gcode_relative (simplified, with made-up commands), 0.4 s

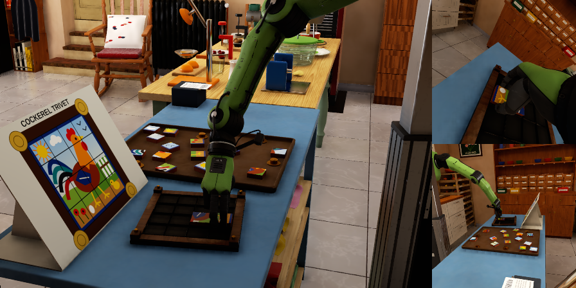R 147 -586 31, 2 0 -100, 98 -18 2, 40, tips 15 18 124, 24 72 125, 6 74 125, -10 43 56. Base. Camera 1140 -568 605, -93 -3 -37, -4 100 1

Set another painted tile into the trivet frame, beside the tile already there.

G91 G1 X0.0 Y0.0 Z0.0 A0.0 B0.0 C0.0 S39.4
M100 (thumb) -0.7 -12.6 1.8
M100 (index) 0.5 5.1 0.7
M100 (middle) -0.1 7.1 1.6
